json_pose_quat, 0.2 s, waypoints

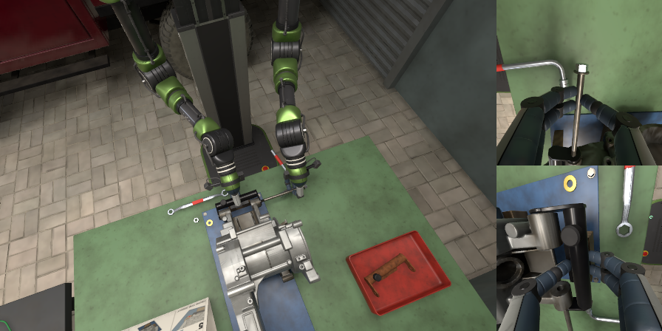R 491 -115 864, 27 1 -96, -96 1 -27, 21, tips 0 -19 144, 12 19 146, -12 20 146. L 527 86 872, 14 -2 -99, 99 -1 14, 3, tips 0 10 143, 12 -11 145, -12 -11 145. Base. Camera 769 -126 1682, -43 10 -90, 33 94 -5
{"right": {"position": [0.491, -0.115, 0.864], "rotation": [0.098, -0.697, 0.705, -0.092], "gripper": 0.021, "thumb": [0.000, -0.019, 0.144], "index": [0.012, 0.019, 0.146], "middle": [-0.012, 0.020, 0.146]}, "left": {"position": [0.527, 0.086, 0.872], "rotation": [0.057, 0.710, 0.701, 0.041], "gripper": 0.003, "thumb": [0.000, 0.010, 0.143], "index": [0.012, -0.011, 0.145], "middle": [-0.012, -0.011, 0.145]}, "base": [0.000, 0.000, 0.000]}

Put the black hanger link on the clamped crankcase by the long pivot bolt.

{"right": {"position": [0.491, -0.115, 0.867], "rotation": [0.098, -0.693, 0.708, -0.094], "gripper": 0.006, "thumb": [0.000, 0.009, 0.130], "index": [0.012, 0.000, 0.139], "middle": [-0.012, -0.001, 0.138]}, "left": {"position": [0.527, 0.082, 0.872], "rotation": [0.060, 0.713, 0.697, 0.041], "gripper": 0.000, "thumb": [0.000, -0.011, 0.131], "index": [0.012, 0.005, 0.138], "middle": [-0.012, 0.009, 0.134]}}
